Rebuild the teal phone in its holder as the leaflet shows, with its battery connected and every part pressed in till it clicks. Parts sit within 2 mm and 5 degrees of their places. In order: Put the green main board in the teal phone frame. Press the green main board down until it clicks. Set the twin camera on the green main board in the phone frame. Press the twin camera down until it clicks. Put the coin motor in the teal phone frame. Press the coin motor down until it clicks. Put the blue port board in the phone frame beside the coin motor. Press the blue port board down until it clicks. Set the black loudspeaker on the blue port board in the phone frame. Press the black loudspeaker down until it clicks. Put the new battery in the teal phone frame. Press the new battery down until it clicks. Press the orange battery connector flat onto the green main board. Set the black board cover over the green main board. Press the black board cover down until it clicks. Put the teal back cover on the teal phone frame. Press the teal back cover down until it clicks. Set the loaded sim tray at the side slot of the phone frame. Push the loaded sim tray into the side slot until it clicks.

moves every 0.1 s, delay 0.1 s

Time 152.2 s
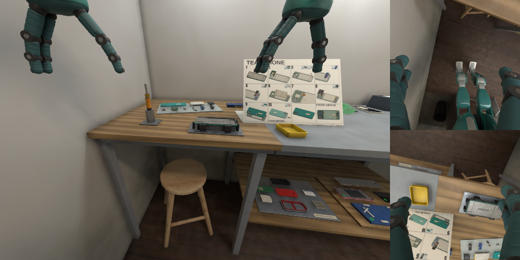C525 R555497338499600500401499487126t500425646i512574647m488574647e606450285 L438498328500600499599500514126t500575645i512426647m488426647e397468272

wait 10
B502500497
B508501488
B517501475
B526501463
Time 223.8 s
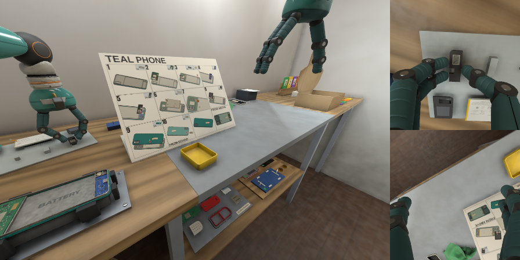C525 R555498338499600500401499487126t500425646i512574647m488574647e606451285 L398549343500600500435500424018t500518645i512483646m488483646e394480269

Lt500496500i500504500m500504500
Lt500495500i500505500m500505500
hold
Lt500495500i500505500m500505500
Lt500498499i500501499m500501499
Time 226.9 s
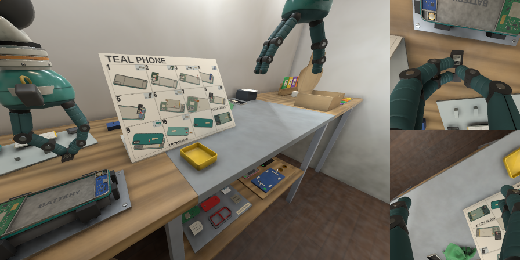C525 R555498338499600500401499487126t500425646i512574647m488574647e606451285 L437536305500600500421500438002t500510644i512491646m488491646e381474257

L546501475499505500500
L536504481499504499500
L524508487500503499500
L512510494
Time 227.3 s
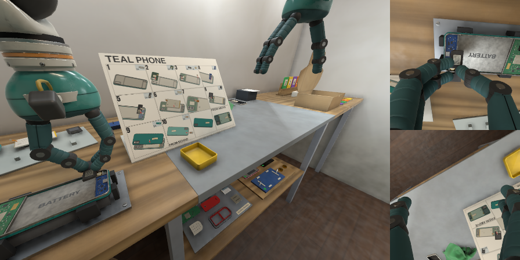C525 R555498338499600500401499487126t500425646i512574647m488574647e606451285 L454538296500600500417500444002t500510644i512491646m488491646e387477263

L504511498
L500508500499500500500
hold
hold
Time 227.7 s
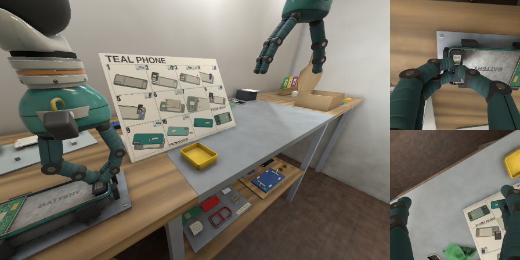C525 R555498338499600500401499487126t500425646i512574647m488574647e606451285 L456541295500600500417500444002t500510644i512491646m488491646e388479264

hold
L500501500
L500502500
L500503500
L500503500
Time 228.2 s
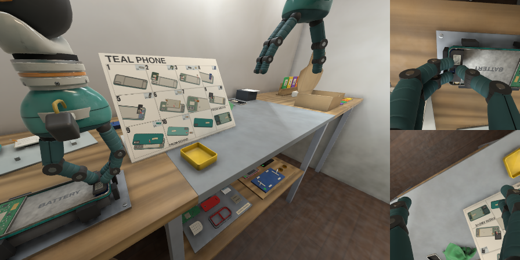C525 R555498338499600500401499487126t500425646i512574647m488574647e606451285 L456542295500600500417500444002t500510644i512491646m488491646e388479264

hold
hold
Lt500500499i500500499m500500499
Lt500505500i500495500m500495500
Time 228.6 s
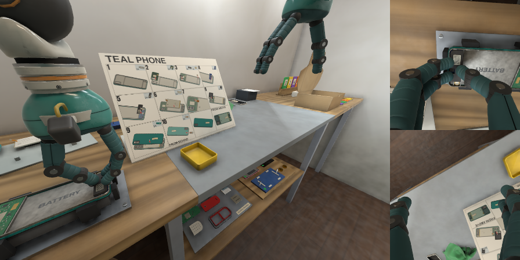C525 R555498338499600500401499487126t500425646i512574647m488574647e606451285 L456542295500600500417500444003t500510644i512491646m488491646e388480264

Lt500508501i500492501m500492501
hold
Lt500505501
hold
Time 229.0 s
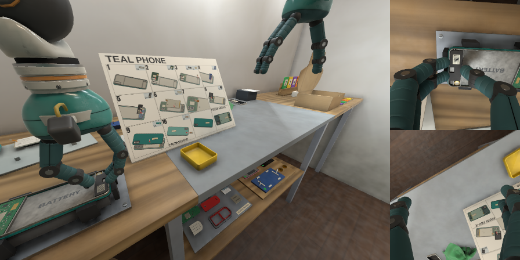C525 R555498338499600500401499487126t500425646i512574647m488574647e606451285 L456542295500600500417500444018t500518645i512483646m488483646e388480264

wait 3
L501499500t500509500i500491500m500491500
L502498501t500511500i500489500m500489500
L504498503501500499500t500509500
L506499504502500498500
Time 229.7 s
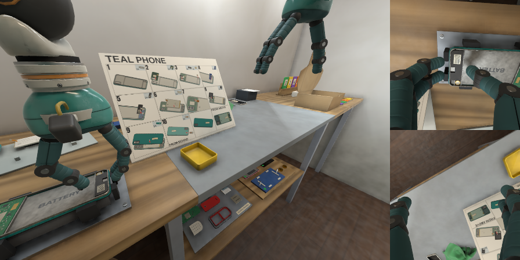C525 R555498338499600500401499487126t500425646i512574647m488574647e606451285 L457542295500600500417500444037t500528645i512474647m488474647e388480264

L508499505502501498500
L509500506501501497500e504499504
L509500506501500497500
L508501505502500498500
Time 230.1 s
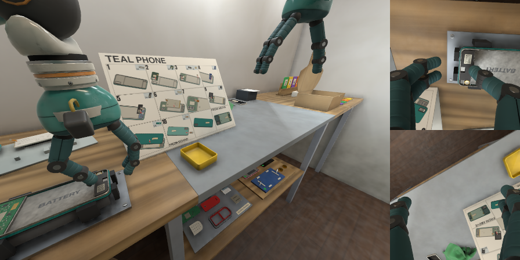C525 R555498338499600500401499487126t500425646i512574647m488574647e606451285 L460542298504600502417505445040t500529645i512472647m488472647e390479266

L505500504
L502501502501500499500
L501502501
L500504500
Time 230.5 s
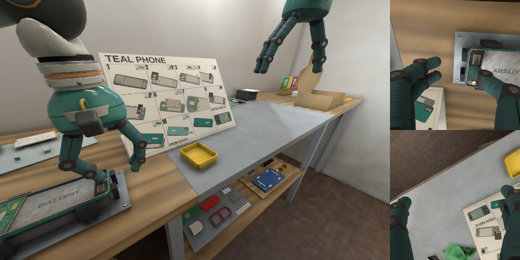C525 R555498338499600500401499487126t500425646i512574647m488574647e606451285 L462542299506600504417507445040t500529645i512472647m488472647e390480266

L500506500
L500508500
L500509500
L500510500t500500501
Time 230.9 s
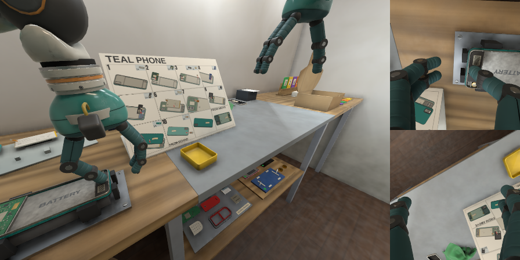C525 R555498338499600501401499487126t500425646i512574647m488574647e606451285 L462543299505600504417506445040t500529644i512472647m488472647e391481266

hold
L501510501500500499500t500501502
hold
hold
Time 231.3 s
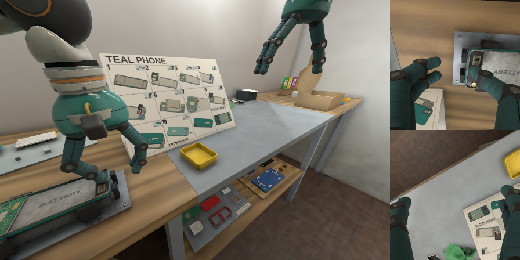C525 R555498338499600500401499487126t500425646i512574647m488574647e606451285 L462543299504600503417505445040t500529645i512472647m488472647e391481267

L500504500t500501502
L499497500t500506502i500495500m500495500
L498487500t500517502i500486500m500486500
L493479502501502499500t500517500
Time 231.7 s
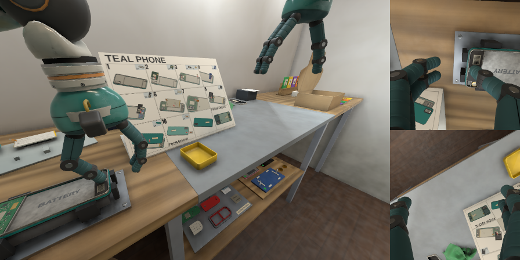C525 R555498338499600500401499487126t500425646i512574647m488574647e606451285 L461539299505600504417506445057t500539647i512464647m488465647e390479266

L476484507501511499500t500509499
L457494513500521499500t500501499
L443500519499527500500
L437500522500530500500
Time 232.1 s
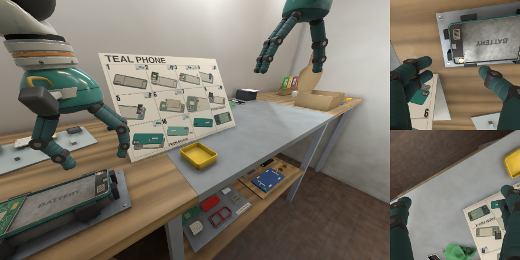C525 R555498338499600501401499487126t500425646i512574647m488574647e607450285 L445536304507600502405507469068t500544646i512459647m488459647e382475258

L436500524500532500500
L437500525500532501500
L438501527500532501500
L438500529500532501500e499495499
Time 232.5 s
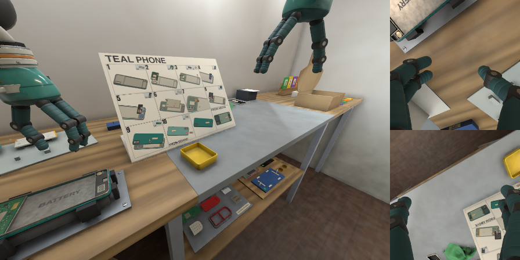C525 R555498338499600501401499487126t500425646i512574647m488574647e606450285 L414536317507600498402507521068t500543646i512458647m488458647e376472251

L439500530501531502500e503496505
L442500530502531504500
L451502527503528505500
L462503522503522505500
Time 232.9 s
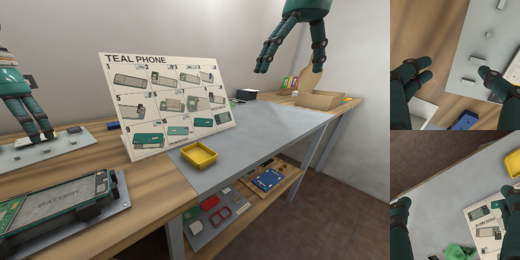C525 R555497338499600500401499487126t500425646i512574647m488574647e607450285 L391536328502600499419503559068t500543646i512458647m488458647e378472255

L478508514502513504500
L491511506501505502500
L498509501
hold
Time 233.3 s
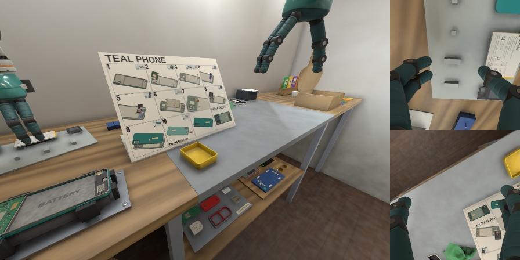C525 R555497338499600500401499487126t500425646i512574647m488574647e606450285 L386540331500600500424500565068t500543646i512458647m488458647e380473257

hold
L500500501
hold
L500500500
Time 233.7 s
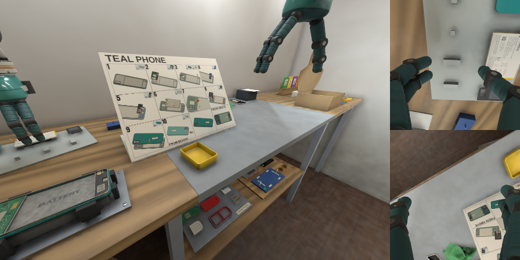C525 R555497338499600500401499487126t500425646i512574647m488574647e606450285 L386540331500600500424500565068t500543646i512458647m488458647e380473257

hold
B505505500
B512513500
B520521500
B525526500
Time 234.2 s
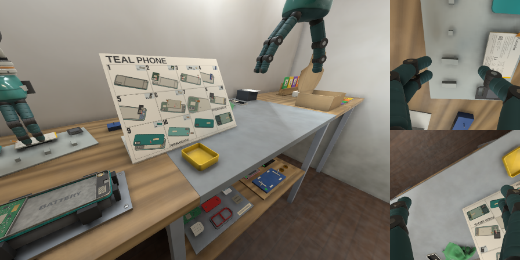C525 R555497338499600501401499487126t500425646i512574647m488574647e604451286 L386539331499600500424499565068t500543646i512458647m488458647e378474258

B527528500
B525527500
B520521500
B512513500
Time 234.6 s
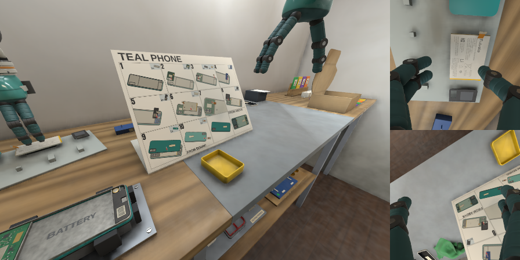C525 R555497338499600500401500487126t500425646i512574647m488574647e606450285 L386540331500600500424500565068t500543646i512458647m488458647e379473257

hold
hold
L503500498 B500500500
L502506500
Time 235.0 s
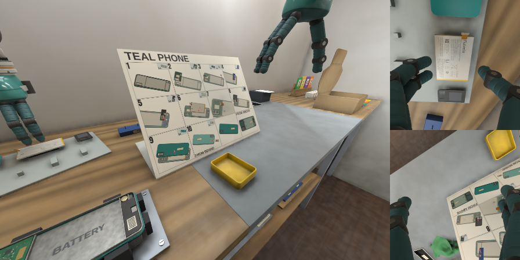C525 R555497338499600501401499487126t500425646i512574647m488574647e606450285 L386539331500600500424500565068t500543646i512458647m488458647e380474257

L501513501
L503515500
L504512498
L502511499
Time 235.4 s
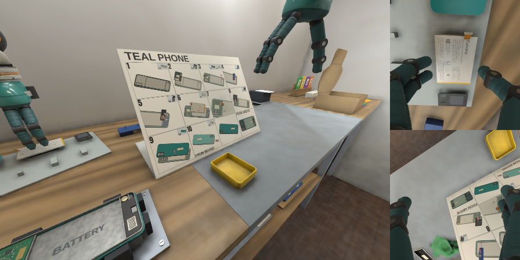C525 R555498338499600500401499487126t500425646i512574647m488574647e607450285 L388544331500600500424500565068t500543646i512458647m488458647e381476257

L500509500
L500506500
L500503500
hold
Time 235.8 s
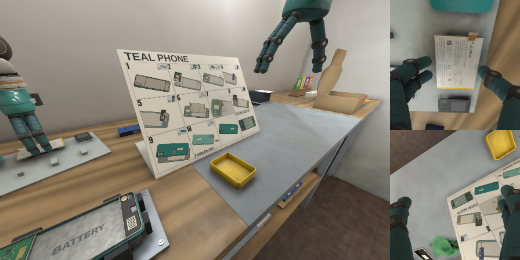C525 R555497338499600500401499487126t500425646i512574647m488574647e607450285 L388548331500600500424500565068t500543646i512458647m488458647e381477257

hold
Lt500496500i500504500m500504500
Lt500488500i500512500m500512500
hold
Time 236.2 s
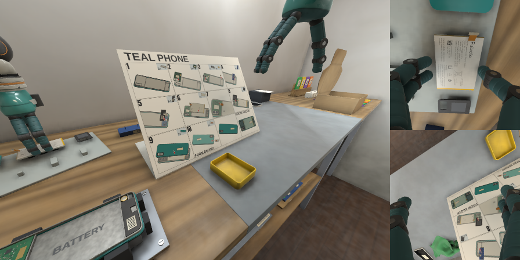C525 R555497338499600500401499487126t500425646i512574647m488574647e607450285 L388548331500600500424500565060t500540646i512462647m488462647e381478257

Lt500497499i500502500m500502500
Lt500493498i500506499m500506499
Lt500492498i500507499m500507499
Lt500491499m500508499
Lt500492499i500507499
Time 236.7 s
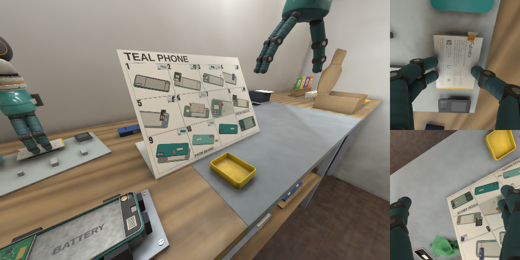C525 R555498338499600500401499487126t500425646i512574647m488574647e606450285 L388548331500600500424500565046t500532645i512469647m488469646e381477257

Lt500491498m500507499
Lt500490498i500508499m500508499
Lt500489497m500509498
Lt500488497i500509498
hold
Lt500486497i500511498m500511498
L500499500
hold
L500497500
L500495500
L500493500
L500491500
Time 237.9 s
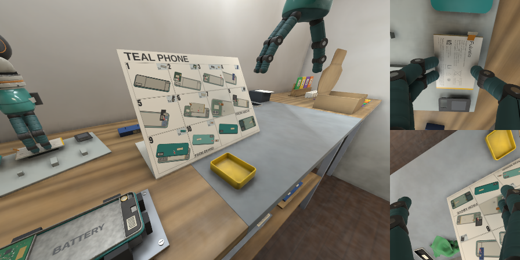C525 R555497338499600500401499487126t500425646i512574647m488574647e606450285 L388546331500600500424500565046t500532645i512469647m488469647e381477257

L500484500
L502478499
L514478490500502500500
L528483478500503500500
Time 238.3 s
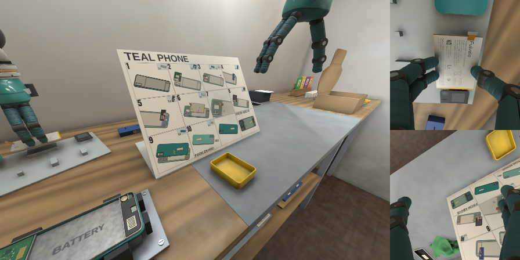C525 R555497338499600500401499487126t500425646i512574647m488574647e607450285 L390538329500600500425500566046t500532645i512469647m488469647e379473255

L540491468500504500500
L547498463500505500500e489493485
L551501461500506500500e492494489
L552500460499506500500
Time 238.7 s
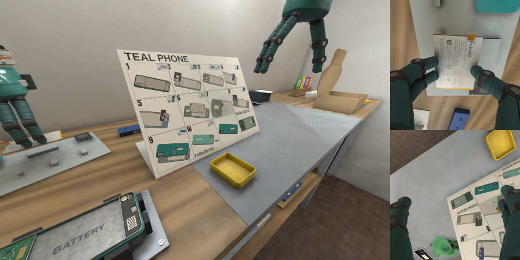C525 R555497338499600500401499487126t500425646i512574647m488574647e606451285 L407536316499600501429499570046t500532645i512469647m488469647e374470249

L551501460499505499500
L551500461500505499500
L552501460499505499500
L552501460499506500500
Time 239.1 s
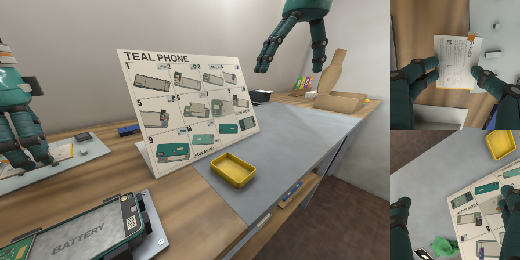C525 R555497338499600500401499487126t500425646i512574647m488574647e607450285 L432536297499600501435499576046t500532645i512469647m488469647e374471250

L551501461499506500500
L551500462500505499500
L548500464500505499500
L541501467499505500500e525508525
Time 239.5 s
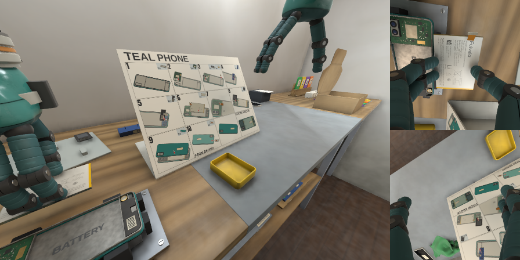C525 R555497338499600500401499487126t500425646i512574647m488574647e606450285 L454536280499600501442499581046t500532645i512469647m488469647e382476259

L529505477499503500500
L518508487
L508511494499501499500
L502510498
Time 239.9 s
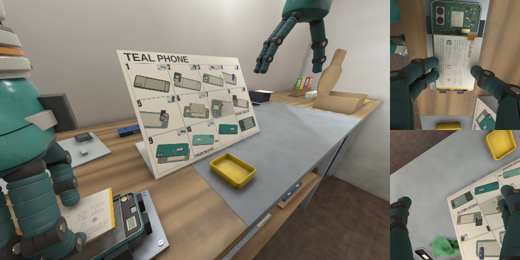C525 R555498338499600500401499487126t500425646i512574647m488574647e606451285 L463539273499600500444499583046t500532645i512469647m488469647e389480265

L500507500
hold
L500500500
hold
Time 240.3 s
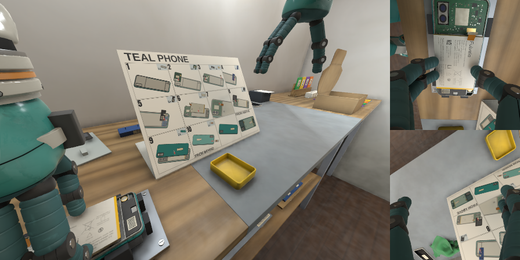C525 R555498338499600500401499487126t500425646i512574647m488574647e606451285 L463541273500600500445500583046t500532645i512469647m488469647e389481264

hold
L500501501
L500502502
L500502502
L500502501
hold
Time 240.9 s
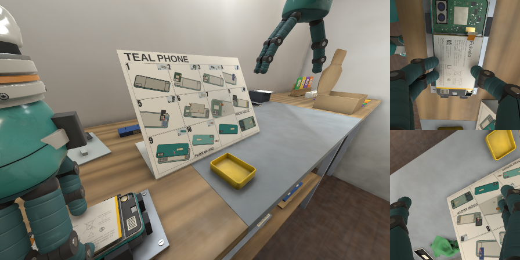C525 R555498338499600500401499487126t500425646i512574647m488574647e606451285 L463542274500600500445500583046t500532645i512469647m488469647e389481264

Lt500485496i500512497m500512497
Lt500490497i500508498m500508498
Lt500499499i500500499m500500499
Lt500506500i500495500m500495500
Lt500507500i500494500m500494500
hold
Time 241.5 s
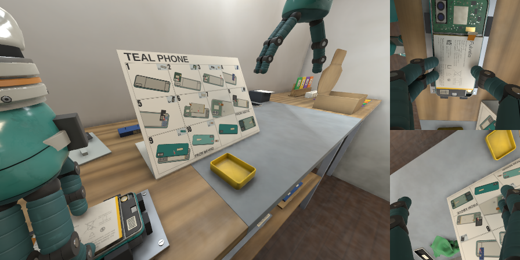C525 R555498338499600500401499487126t500425646i512574647m488574647e606451285 L463542274500600500445500583050t500534645i512467646m488467646e389481264

Lt500503500
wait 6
Lt500496500i500504500m500504500
L500499500t500493500i500506500m500506500
L499498500t500494500i500504500m500504500
